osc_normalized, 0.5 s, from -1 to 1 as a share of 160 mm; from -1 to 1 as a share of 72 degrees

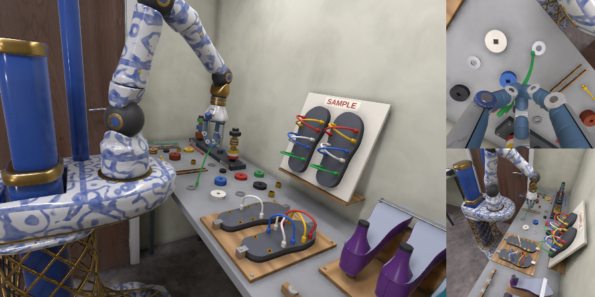R 378 34 185, -8 -2 -100, -23 97 0, 0, tips 0 -5 148, 2 4 146, -7 6 148. Base. Camera -59 -765 451, 50 82 -29, 86 -49 9

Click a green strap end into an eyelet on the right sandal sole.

[-0.097, -0.027, -0.046, -0.110, 0.109, 0.311, 0.15, 0.000, 0.000, 0.000, 0.000, 0.000, 0.000, 0.000, 0.000, 0.000, 0.000, 0.000, 0.000]
